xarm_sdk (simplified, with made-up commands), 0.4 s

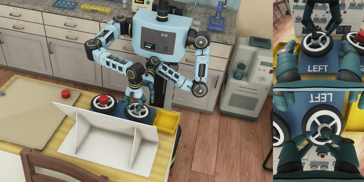R 475 -16 114, 0 0 -100, 2 100 0, 31, tips 19 -25 131, 19 22 129, -19 26 131, -19 -26 131. L 385 -7 109, 93 -1 -37, -1 -100 0, 112, tips 19 66 131, 19 -66 131, -19 -66 131, -19 66 131. Base. Camera 1495 291 1112, -73 -21 -64, -31 95 4
right.set_servo_cartesian([474.6, -16.3, 113.5, -179.8, -0.2, 178.9])
right.set_gripper_position(233)
right.move_thumb(19.0, -25.0, 131.2)
right.move_index(18.6, 21.8, 129.2)
right.move_middle(-18.6, 25.5, 131.0)
right.move_ring(-18.6, -25.6, 130.9)
left.set_servo_cartesian([384.5, -7.2, 109.0, -179.5, -68.6, -0.9])
left.set_gripper_position(850)
left.move_thumb(18.6, 66.1, 131.1)
left.move_index(18.6, -66.1, 131.0)
left.move_middle(-18.6, -65.6, 131.1)
left.move_ring(-18.6, 66.4, 131.4)
base.move(0.0, 0.0, 0.0)

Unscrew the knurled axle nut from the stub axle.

right.set_servo_cartesian([479.2, -10.2, 108.5, -179.9, 0.2, 176.3])
right.set_gripper_position(579)
right.move_thumb(19.0, -25.1, 131.2)
right.move_index(18.6, 67.5, 126.9)
right.move_middle(-18.6, 25.2, 130.6)
right.move_ring(-18.6, -25.7, 130.8)
left.set_servo_cartesian([386.6, -5.6, 108.1, -179.9, -68.4, -0.5])
left.move_middle(-18.6, -65.7, 131.0)
left.move_ring(-18.6, 66.3, 131.5)
base.move(0.4, 0.1, 0.0)
